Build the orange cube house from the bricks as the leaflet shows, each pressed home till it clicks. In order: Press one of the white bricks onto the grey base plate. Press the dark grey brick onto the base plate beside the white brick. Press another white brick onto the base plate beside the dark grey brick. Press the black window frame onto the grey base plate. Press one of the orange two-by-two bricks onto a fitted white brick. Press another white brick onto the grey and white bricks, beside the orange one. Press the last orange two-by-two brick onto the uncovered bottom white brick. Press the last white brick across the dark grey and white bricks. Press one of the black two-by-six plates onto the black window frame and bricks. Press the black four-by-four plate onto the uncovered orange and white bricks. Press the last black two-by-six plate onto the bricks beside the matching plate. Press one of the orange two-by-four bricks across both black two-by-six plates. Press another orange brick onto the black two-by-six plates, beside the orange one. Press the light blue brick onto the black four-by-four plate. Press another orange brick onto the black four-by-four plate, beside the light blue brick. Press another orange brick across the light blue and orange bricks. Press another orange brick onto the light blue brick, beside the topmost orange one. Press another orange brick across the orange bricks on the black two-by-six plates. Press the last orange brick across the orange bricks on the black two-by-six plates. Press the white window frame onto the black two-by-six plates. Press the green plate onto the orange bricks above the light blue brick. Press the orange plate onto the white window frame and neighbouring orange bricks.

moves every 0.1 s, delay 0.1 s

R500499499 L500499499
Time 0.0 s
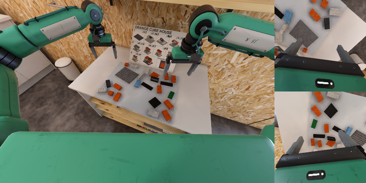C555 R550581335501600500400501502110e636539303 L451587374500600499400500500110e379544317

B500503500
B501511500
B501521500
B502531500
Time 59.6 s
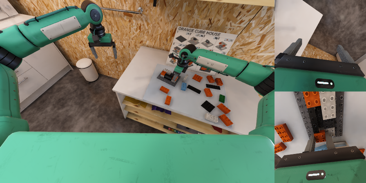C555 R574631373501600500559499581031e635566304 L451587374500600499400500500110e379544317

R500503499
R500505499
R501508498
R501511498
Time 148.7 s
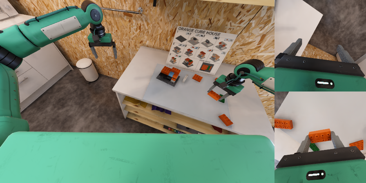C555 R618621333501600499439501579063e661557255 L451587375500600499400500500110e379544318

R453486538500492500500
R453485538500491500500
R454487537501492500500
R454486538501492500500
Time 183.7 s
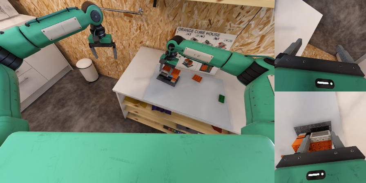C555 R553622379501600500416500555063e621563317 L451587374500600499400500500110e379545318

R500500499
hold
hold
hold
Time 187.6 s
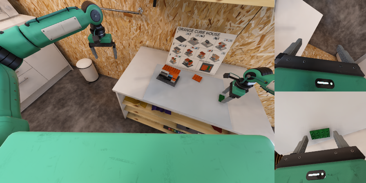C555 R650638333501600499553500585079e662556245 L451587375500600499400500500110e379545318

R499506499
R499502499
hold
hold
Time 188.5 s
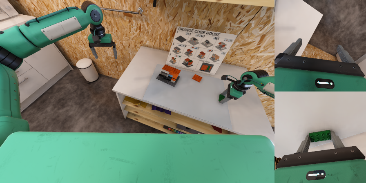C555 R650640333501600499553500585063e662557245 L451587375500600499400500500110e379545318

R499499499500500500490
R499499499500500500490
hold
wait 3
R499486499
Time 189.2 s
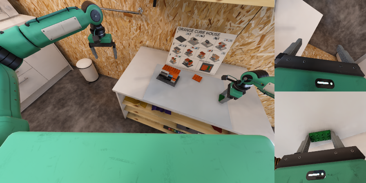C555 R650640333501600499553500585063e662557245 L451587375500600499400500500110e379545318

R497474500
R485470507
R470473516
R458479524
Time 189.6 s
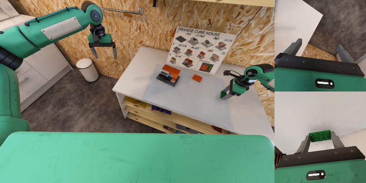C555 R644629337501600500553500585063e662556247 L451587375500600499400500500110e378545318

R452485527e494504539 Le502501501
R451486528e492501542
R449485528
R449487527
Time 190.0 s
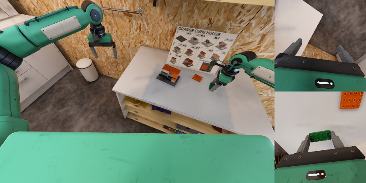C555 R622622349501600500553500585063e658557264 L451587374500600499400500500110e379544318

R450487528
R450486528501501500500
R450486528
R450487528
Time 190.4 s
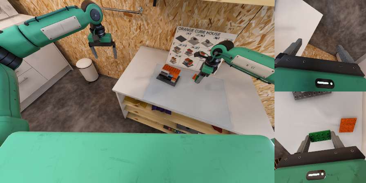C555 R600617362501600500554499584063e650558284 L451587374500600499400500500110e379544317

R450487528e471499546
R450489528e468497545
R452493527501501500500e467499541
R462500521e471502533
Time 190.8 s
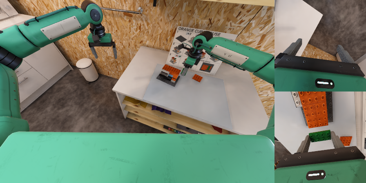C555 R578613375501600500555499584063e637558302 L451587374500600499400500500110e379544317

R475505514
R488504506
hold
hold
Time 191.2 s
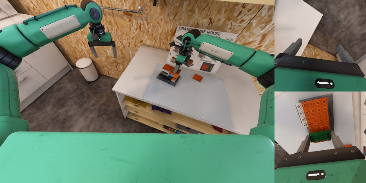C555 R572614379501600501555499584063e632558308 L451586374500600499400500500110e379544317

R500499499
hold
hold
R501500499
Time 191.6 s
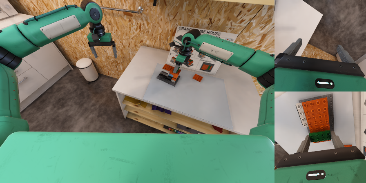C555 R572614379501600501555499584063e632558308 L451586374500600499400500500110e379544317

hold
hold
hold
R500502499499500500500
R500505499
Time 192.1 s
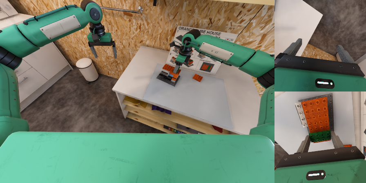C555 R572614379501600501555499584063e632558308 L451586374500600499400500500110e379544317

R501504499
R502500499
R501499500
R499499501
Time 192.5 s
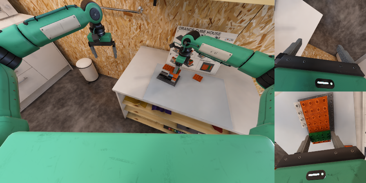C555 R572616379501600500555500584063e632559308 L451586374500600499400500500110e379544317

R498499500
R497500499
R498500497
R500500496
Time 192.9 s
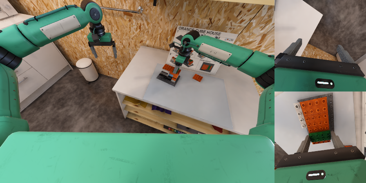C555 R572616379501600500555500584063e632559308 L451586374500600499400500500110e379544317

R502500498
R502500500
R501502500
R500504499
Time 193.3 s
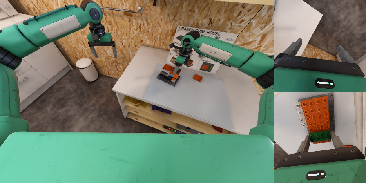C555 R572616379501600500555500584063e632559308 L451586374500600499400500500110e379544317

R500507499
R500511498500500500500
R500514498
R501516498
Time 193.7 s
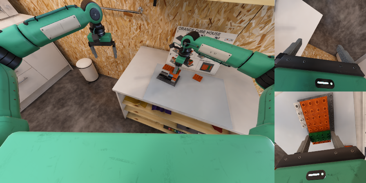C555 R572617379501600501555499583063e632560308 L451586374500600499400500500110e379544318

hold
R501514498
hold
hold
R500507498
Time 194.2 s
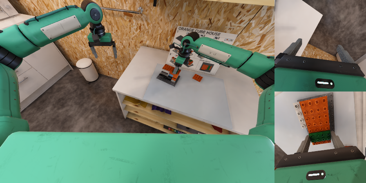C555 R572617380501600501555499583063e632560309 L451586375500600499400500500110e379544318

R500501498500500500513
R500499498
hold
hold
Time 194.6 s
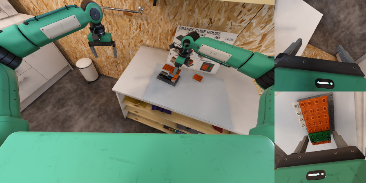C555 R572617379501600500555499583076e632559307 L451586374500600499400500500110e379544317

hold
hold
hold
R500492500
R503484499
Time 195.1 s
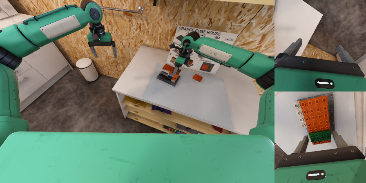C555 R572617379501600500555499583076e632559307 L451586374500600499400500500110e379544317

R516484500500501500500
R532490501500502500500
R543501501500503500500
R547511501500503500500
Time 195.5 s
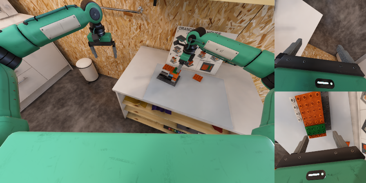C555 R582611379500600500557500582076e637558302 L451586374500600499400500500110e379544317

R547517502500503500500e511503487
R546519502500503500503
R546521501500503499500
R546522501500503499500
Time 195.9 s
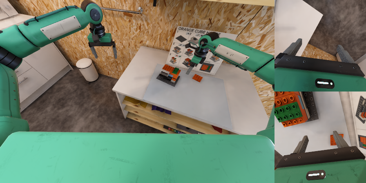C555 R603621380500600500561500580079e643560295 L451587374500600499400500500110e379544317

R544524502500503500500
R540525502500503500500
R531521501
R520514500500501499500
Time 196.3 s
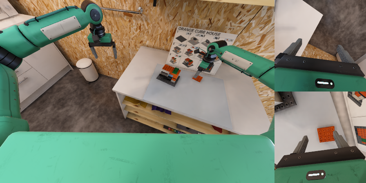C555 R622631381500600499564501577079e645564292 L451587374500600499400500500110e379544317

R509507499500501499500
hold
hold
hold
hold
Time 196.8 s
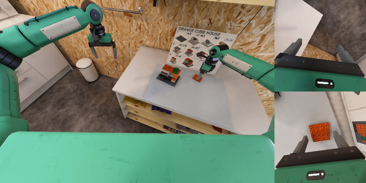C555 R625634381501600499565500576079e645565292 L451587374500600499400500500110e379544317

hold
R499498499
hold
R499498499
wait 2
R499507499
R499514499
R499512499
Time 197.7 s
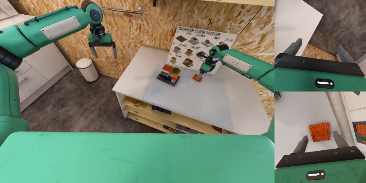C555 R625637381501600499565500576079e644566292 L451587374500600499400500500110e379544317

R499506499
hold
R500499499
hold
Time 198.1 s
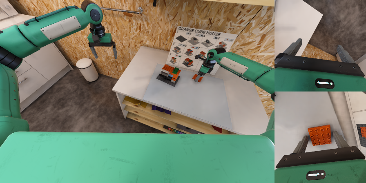C555 R625640381501600499565500576079e644567292 L451587374500600499400500500110e379544317

hold
R499499499500500500460
R499499499500500500460
R499498499500500500460
R500498499500500500490
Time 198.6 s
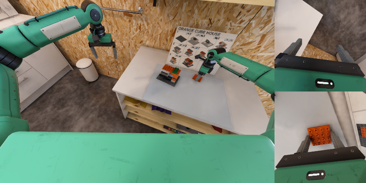C555 R625640381501600499565500576063e644567292 L451587374500600499400500500110e379544317

R500498499500500500490
R499499499501500500490
hold
R500499499500500500500
hold
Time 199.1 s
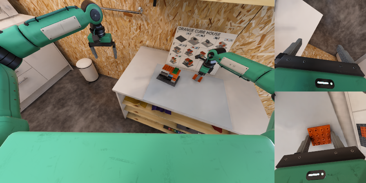C555 R625640381501600500565500576063e644567292 L451587374500600499400500500110e379544317

hold
hold
R499486499
R496473499
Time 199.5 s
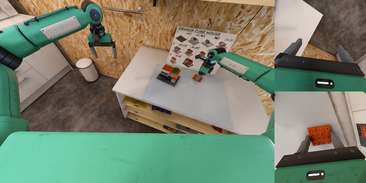C555 R625638381501600499565500576063e644566291 L451587374500600499400500500110e379544317

R483469500
R469472500500499500500e495490509
R459471501500498500500e492489513
R455469502500497500500
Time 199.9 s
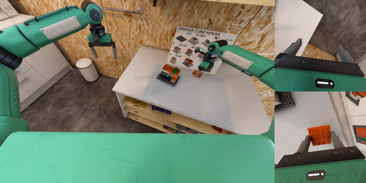C555 R614625382501600500564500577063e643561294 L451586374500600499400500500110e379544317

R453468502500497500500
R453470501499498500500
R451476501500498500500
R448485501500497500500
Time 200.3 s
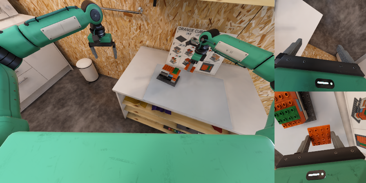C555 R593613383501600500561500579063e638558302 L451587374500600499400500500110e379544317

R446492502500497500500
R445497502500497500500
R445501502500497500500e473500524
R448503501500498501500
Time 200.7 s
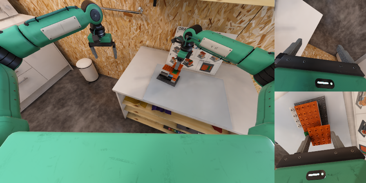C555 R568611384501600500557500582063e627557312 L451587374500600499400500500110e379544317

R460506501500498501500
R475510500
R488507499
hold
